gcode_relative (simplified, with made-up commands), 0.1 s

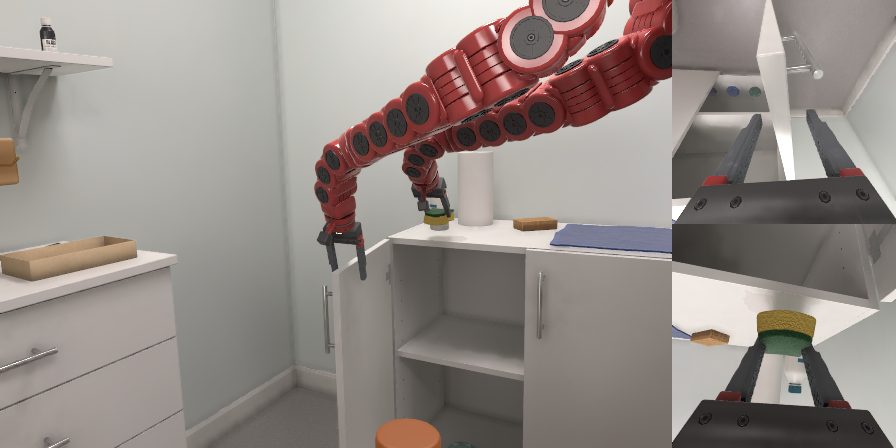R 713 -281 879, 30 -69 -67, 92 40 0, 45. L 720 52 774, 22 -33 -92, 90 44 6, 60. Camera -225 913 1104, 74 -65 -16, -66 -75 -4

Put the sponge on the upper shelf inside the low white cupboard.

T1 G91 G1 X-3.3 Y7.9 Z-2.4 A0.0 B0.0 C0.0 S44.0
T2 G91 G1 X-0.7 Y-0.3 Z8.1
